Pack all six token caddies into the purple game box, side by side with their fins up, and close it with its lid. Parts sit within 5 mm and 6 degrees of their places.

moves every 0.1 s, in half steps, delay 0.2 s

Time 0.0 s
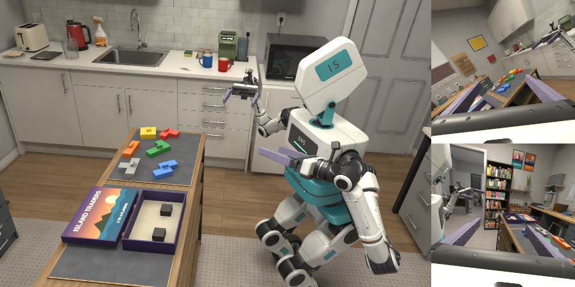C531 R539661605471507404404503529128e590724662 L558650485426507567565535568128e645708419

hold
R500496500 L500496500
R500488500e500488500 L500488500e500488500
R500476500e502474498 L500476500e500476502
R500464500e502464498 L500464500e500464502
R500456500e498456502 L500454500e500454498
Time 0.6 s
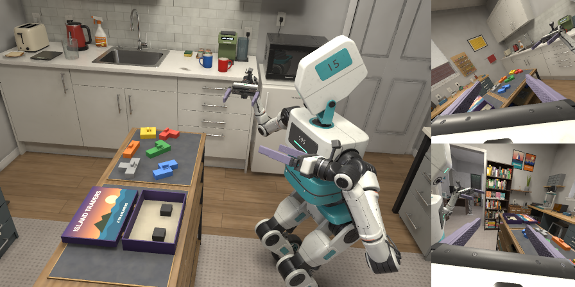C531 R539659605471507404404503529128e590723662 L558648485426507567565535568128e645706419

R500446500e495450507 L500446500e497444494
R500450500e497452504 L500450500e499450496
R500458500e500458500 L500458500e500460500
R500462500e502462498 L500462500e500462502
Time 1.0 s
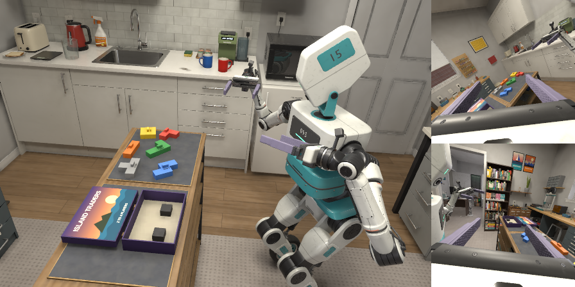C531 R539650605471507404404503529128e589713663 L558639485426507567565535568128e644696418

R500460500e500460498 L500460500e500460500
R500458500e500460500 L500458500e500460500
R500458500e500460500 L500460500e500460500
R500460500e500460500 L500460500e500460500
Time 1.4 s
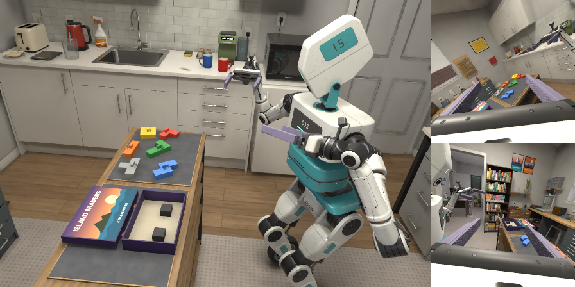C531 R539639605471507404404503529128e589704663 L558629485426507567565535568128e644687418

R500462500e500462500 L500460500e500460500
R500462500e502462500 L500462500e500462500
R500462500e502462500 L500462500e500464502
R500462500e500462498 L500462500e500462502
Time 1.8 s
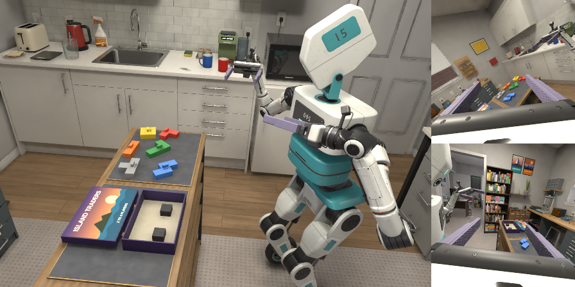C531 R539631605471507404404503529128e589695663 L558620485426507567565535568128e644678418

R500460500e500460498 L500460500e500460500
R500464500e502462498 L500464500e500464502
R500474500e505472493 L500474500e503476506
R500488500e505486495 L500488500
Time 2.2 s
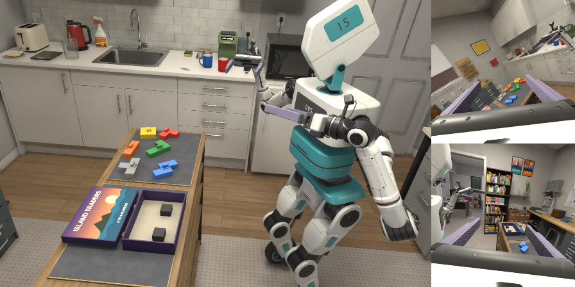C531 R539622605471507404404503529128e589686663 L558611485426507567565535568128e644669418

hold
hold
hold
hold
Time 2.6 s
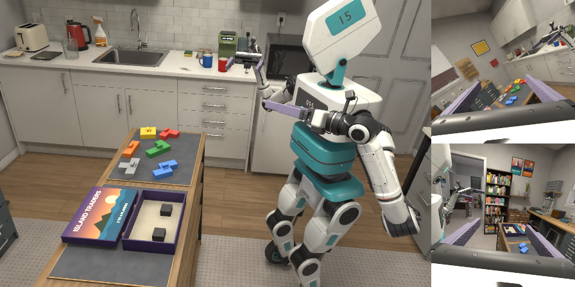C531 R539620605471507404404503529128e590683662 L558609485426507567565535568128e645666419

hold
B500500504
B500500514
B500500528
B500500541
R499498496 B500500552
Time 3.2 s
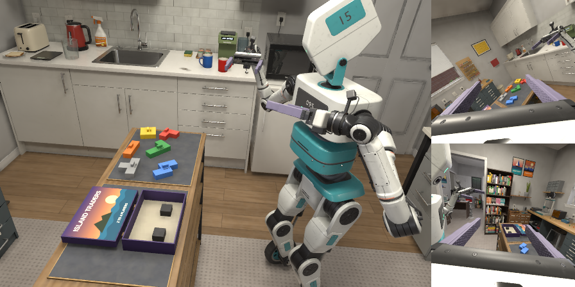C531 R538620603473507404404503527128e588683661 L559609484425507566564535569128e647666419

L502500500 B500500562
B500500569
B500500572
R500500500 L500500498 B500500573
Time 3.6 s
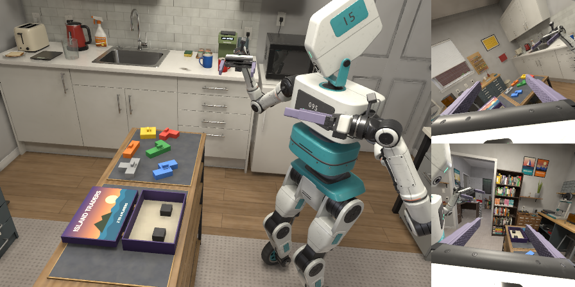C531 R531619587488507401401503512128e572682652 L570609473416507554552535578128e667666422

B500500572
L500500500 B500500568
B500500560
B500500551
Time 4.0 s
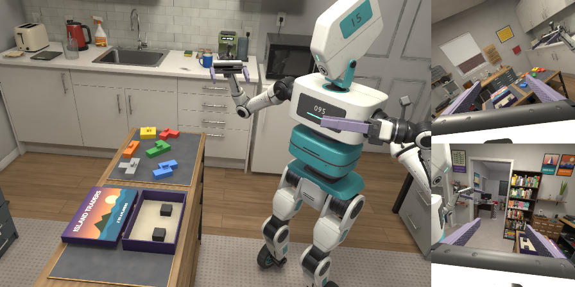C531 R526619562510507401401503490128e551682635 L589609460406507534534535587128e695666432

B500500540
R500500502 B500500527
L498500500 B500500512
R499500504 L496500502 B503500502
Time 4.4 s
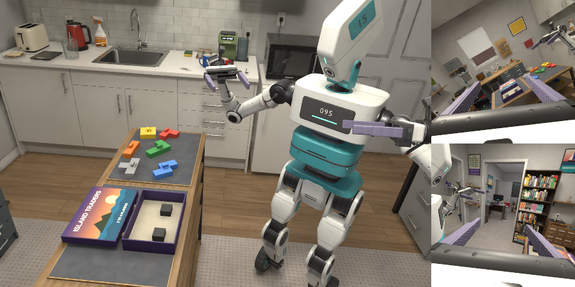C531 R525619544526507404403503474128e538682620 L605609453402507518519535592128e713666443

B510500499
B520500500
B530500500
B538500500
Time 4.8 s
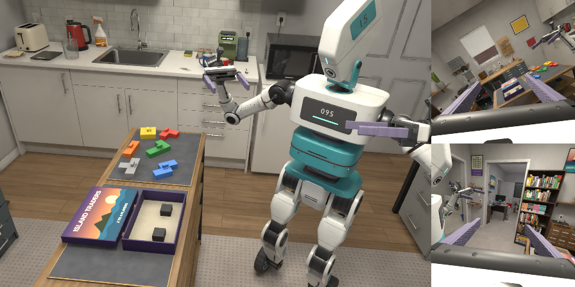C531 R524619542528507404404503472128e536682617 L605609452402507516518535592128e714666443

B545500500
B552500501
B558500501
B563500500
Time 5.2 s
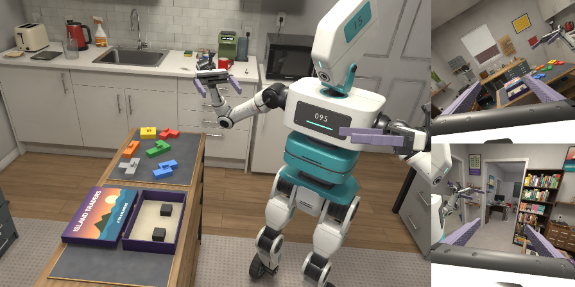C531 R515619529528507404404503472128e526682605 L595609439402507516517535592128e704666430

B566500500
B567500500
B568500500
B567500500
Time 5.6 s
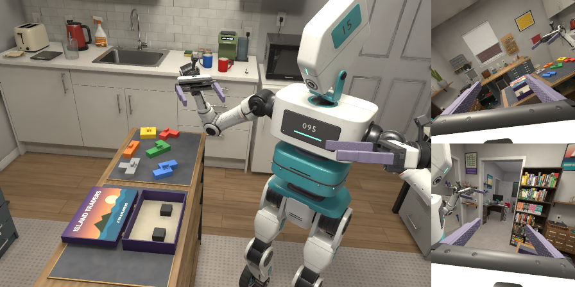C531 R498619507528507404404503472128e509682583 L578609418402507516517535592128e688666409

B565500500
B562500500
B558500501
B552500501
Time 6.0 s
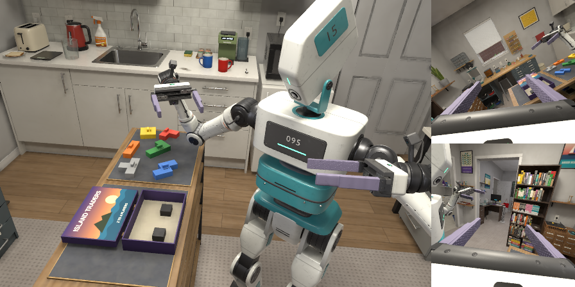C531 R481619487528507404404503472128e491682560 L562609397402507516517535592128e669666386

B545500500
L502498502 B538500500
B530500500
B521500500
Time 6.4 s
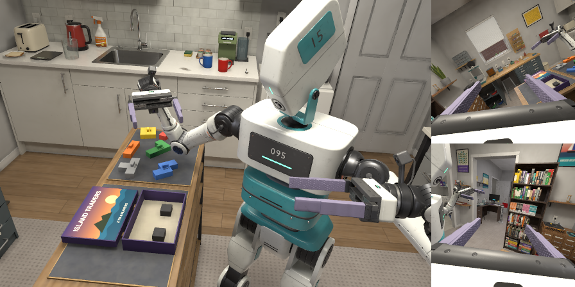C531 R466620467528507404404503472128e476682541 L547609378402507516517535592128e655666368

B511500500
B503500498
B499500490
B499500478
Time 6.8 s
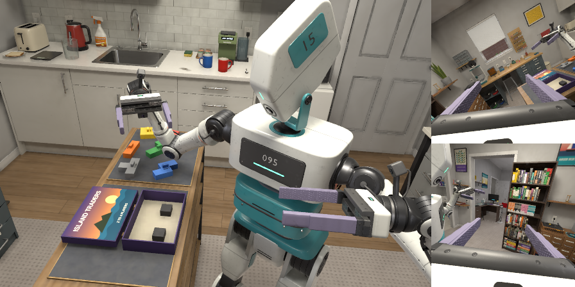C531 R458620458528507404404503472128e470682534 L539609368402507516517535592128e649666360

L498500500 B500500465
B501500454
R500500502 L498500500 B501500445
B500500437
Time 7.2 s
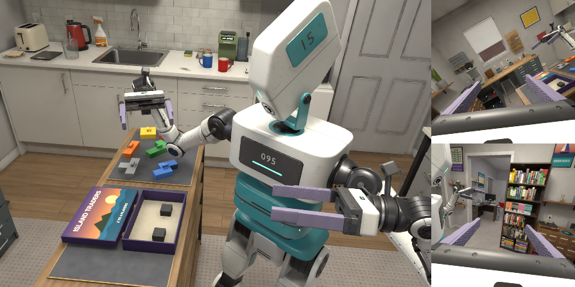C531 R458619465522507403402503478128e475682540 L534609371403507522523535591128e642666356

B500500431
L500500502 B500500427
B500500425
B500500424
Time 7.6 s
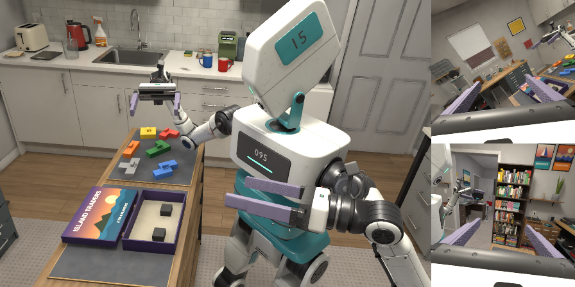C531 R460619483506507400400503494128e490682557 L519609378407507537537535586128e620666344

B500500426
B500500430
R500500500 B500500436
B500500444
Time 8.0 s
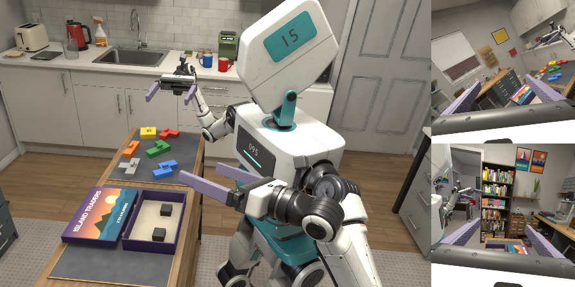C531 R468619511481507402402503520128e513682573 L498609394420507560558535574128e591666336

B500500453
R500500498 B500500464
B500500476
L502500498 B500500488
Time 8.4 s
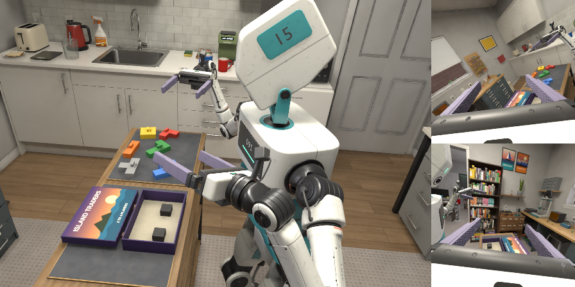C531 R477619529464507407407503537128e532682581 L486609408432507573570535562128e568666335

R500500498
hold
hold
hold
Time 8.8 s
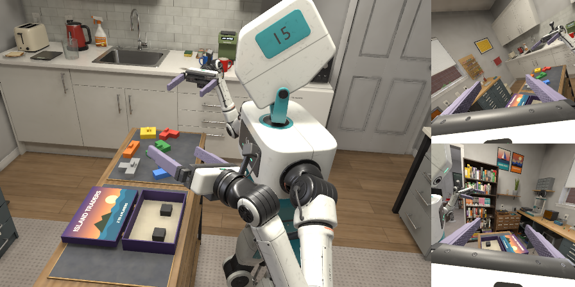C531 R480619533459507409409503541128e538682583 L484609412435507576573535559128e561666335

R498500500500500500460 L500502500
R485502496502496502460 L499508504496500497500
R470504490504492501460 L495518509493500491500
R451508482508488501500 L493530509488498485500
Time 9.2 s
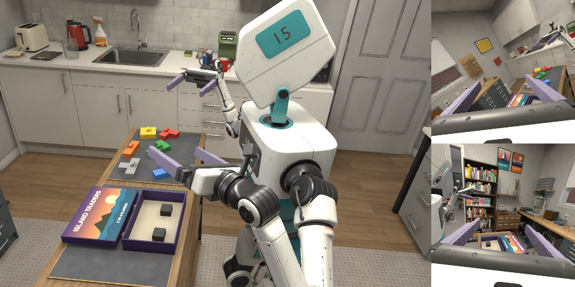C531 R479619532460507409409503540128e538682583 L484609412435507576573535559128e562666335

R434512476512486502500 L491540507483496480500
R420520470516486502460 L490546501481492476500
R411526467522486501460 L491552493481490474500
R410538473526488501460 L494550485481488474500
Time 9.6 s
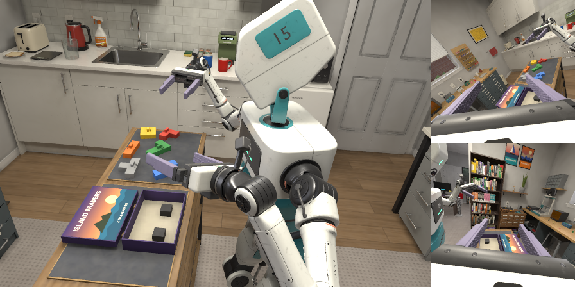C531 R468622528470514406405499530079e532675587 L482616414435523573576532557128e563658332

R413546481530492500479e479378537 L495544474481484474500
R429546493528498498500e498366534 L496536472485484480500
R446542505524500499500e511366525 L500528472490486483500
R455540510520500499500e513350508 L502524471490488485500
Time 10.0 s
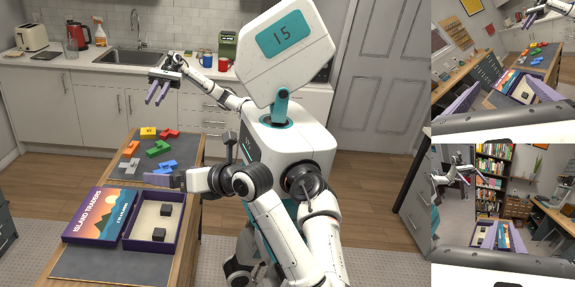C531 R451629523478530407402495521028e525653595 L481626411435543563575526560128e565646329

R452544520522502499500e501354492 L500524470490486485500e494486499
R446562535530504496500e481388476 L503528457490480481500
R446572553536504495500 L507532443487476477500
R455576570536506495500 L510534434489474477500
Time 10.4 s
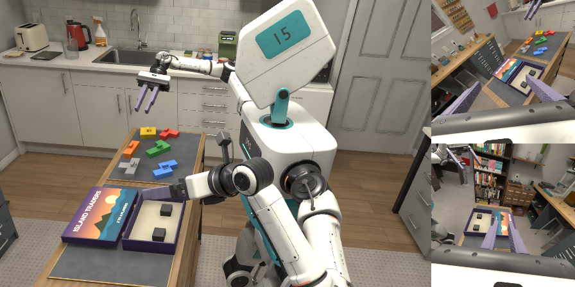C531 R439640527479549415402493520028e527621597 L481632403435557550571522567128e564643328

R464574583534508496500 L513530432491470479500
R479570591531508494500 L521530429492468481500
R488568594530508494500 L523528428493470481500
R496564595528508494500 L524526434496472482500
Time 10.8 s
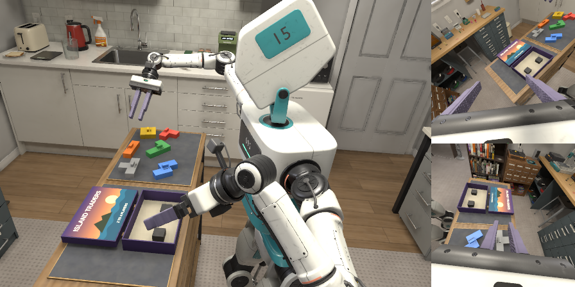C531 R430655540479567429403491521028e520609592 L482638391437570534560517578128e568638328

R502562598525508493500 L523522443496474486500
R511556599523508491500 L523518457497480490500
R517554599523508491500 L518514469499486494500
R523554598521506491500 L509508479499490496500
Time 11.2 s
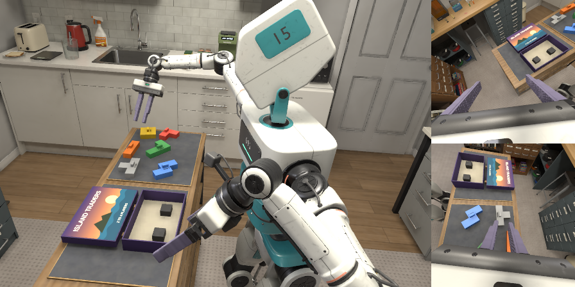C531 R429671564479583447404492525028e518609591 L488644375441579516543514589128e579633328

R527552597519506492500 L505504489
R532552595519508492500 L501502496500498498500
R538550594519508492500
R544548591517508490500
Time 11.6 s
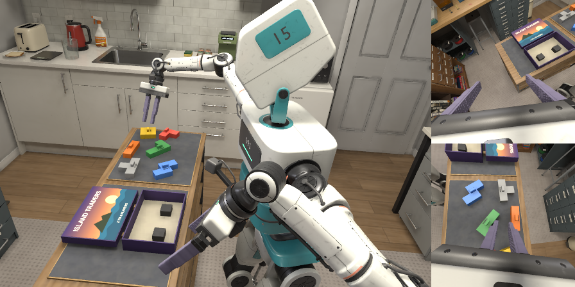C531 R434681583482590460404494529028e518611592 L490646371442580513538513592128e586628329

R545548587515508490500
R544544577515506490500
R541538565511504491500
R533528550509504493500
